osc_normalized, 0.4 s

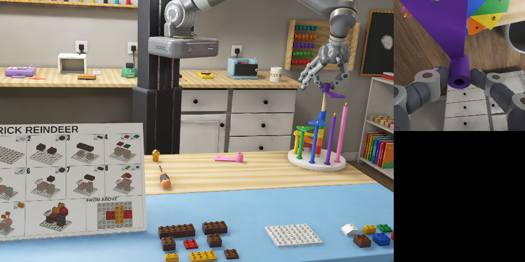R 703 209 1048, -24 26 -94, -74 -67 0, 20, tips 0 -23 175, 30 95 176, 0 20 177, -30 97 176. Base. Camera 1512 -1260 1311, -69 66 -29, 68 73 5

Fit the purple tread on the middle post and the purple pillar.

[0.000, -0.002, -0.293, -0.005, -0.011, 0.000, 0.94, 0.000, 0.000, 0.000, 0.000, 0.000, 0.000, 0.000, 0.000, 0.000, 0.000, 0.000, 0.000, 0.000, 0.000, 0.000]
